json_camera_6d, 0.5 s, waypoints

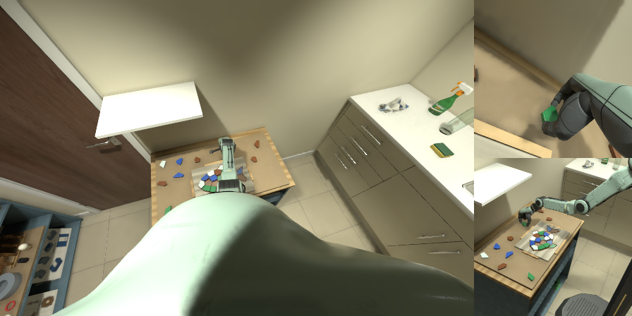R -96 -51 1139, 0 52 85, -19 -84 52, 23, tips 20 26 148, 20 85 150, 8 52 85, -13 49 76. Base. Camera 986, 0 -53 -85
{"arm": {"position": [-0.096, -0.051, 1.139], "rotation": [-0.982, 0.161, -0.100, -0.190, -0.836, 0.515], "gripper": 0.023, "thumb": [0.020, 0.026, 0.148], "index": [0.020, 0.085, 0.150], "middle": [0.008, 0.052, 0.085], "ring": [-0.013, 0.049, 0.076]}, "base": [0.000, 0.000, 0.000]}

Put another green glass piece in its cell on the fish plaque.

{"arm": {"position": [-0.098, -0.052, 1.089], "rotation": [-0.892, 0.385, -0.236, -0.452, -0.745, 0.491], "gripper": 0.009, "thumb": [0.020, 0.034, 0.147], "index": [0.021, 0.077, 0.149], "middle": [0.008, 0.053, 0.078], "ring": [-0.013, 0.050, 0.070]}, "base": [0.000, 0.000, 0.000]}
